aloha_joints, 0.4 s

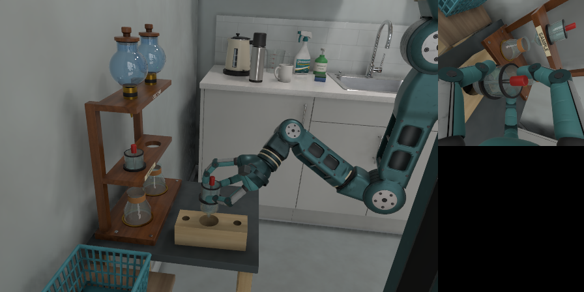R joints 18 -4 125 42 -90 39, 516 -35 166, 88 -7 -46, 16 -88 44, 43, tips 0 -35 152, 16 9 148, -30 18 152. Torso joints 607. Camera 493 678 588, 0 -92 -40, -100 -3 5
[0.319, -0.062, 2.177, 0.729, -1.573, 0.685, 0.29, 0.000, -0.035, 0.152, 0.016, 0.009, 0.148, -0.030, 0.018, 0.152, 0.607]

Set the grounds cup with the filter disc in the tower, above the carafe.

[0.404, 0.009, 2.187, 0.755, -1.637, 0.692, 0.19, 0.000, -0.021, 0.148, 0.016, 0.009, 0.147, -0.014, 0.009, 0.146, 0.607]
